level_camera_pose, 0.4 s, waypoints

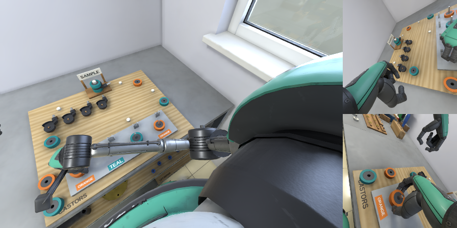R -300 496 114, -1 100 -1, -97 -1 24, 43, tips 15 16 124, 23 73 126, 6 73 125, -10 43 56, -22 41 51. L -515 399 155, 1 100 -1, -26 0 -97, 12, tips 17 -28 107, 17 -66 108, 7 -44 74, -10 -40 66, -22 -39 59. Base. Camera 554, 4 81 58, 100 -5 0
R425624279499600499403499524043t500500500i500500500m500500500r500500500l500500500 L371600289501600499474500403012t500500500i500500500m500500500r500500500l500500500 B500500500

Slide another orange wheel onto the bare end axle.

R425627279499600499403499524028t501519497i499492499m500491498l501500501 Lt500501500i501500500
